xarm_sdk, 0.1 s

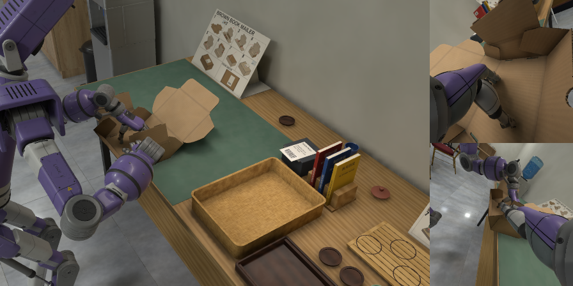R 374 -214 890, 5 16 -99, 29 94 16, 30, tips 56 104 74, 27 143 97, 4 155 100, -18 145 97. L 463 13 818, 2 -2 -100, -72 70 -2, 96, tips 16 9 123, 21 -106 124, 4 -107 125, -13 -107 122. Base. Camera -107 -1296 1894, 47 64 -60, 82 -57 4
right.set_servo_cartesian([373.6, -214.3, 890.3, 170.5, -0.2, 162.8])
right.set_gripper_position(269)
right.move_thumb(55.7, 103.6, 74.4)
right.move_index(26.9, 143.4, 96.6)
right.move_middle(4.3, 154.6, 100.2)
right.move_ring(-17.6, 145.2, 96.8)
left.set_servo_cartesian([463.1, 13.3, 817.6, -178.6, 0.1, -134.1])
left.set_gripper_position(850)
left.move_thumb(15.9, 8.7, 122.6)
left.move_index(20.9, -106.1, 124.1)
left.move_middle(3.9, -106.7, 125.4)
left.move_ring(-12.6, -106.6, 121.5)
base.move(0.0, 0.0, 0.0)

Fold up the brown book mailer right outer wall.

right.set_servo_cartesian([379.2, -187.1, 891.9, 172.2, -0.3, 165.1])
right.set_gripper_position(270)
right.move_thumb(55.8, 103.6, 74.4)
right.move_index(26.9, 143.5, 96.3)
right.move_middle(4.7, 155.3, 99.1)
right.move_ring(-17.6, 144.6, 97.7)
left.set_servo_cartesian([462.2, 13.7, 814.5, -179.0, -0.1, -134.2])
left.move_thumb(14.8, 7.7, 122.6)
left.move_index(20.9, -106.1, 124.2)
left.move_middle(4.1, -105.1, 126.4)
left.move_ring(-12.5, -107.2, 121.6)
base.move(-0.1, 0.0, 0.0)
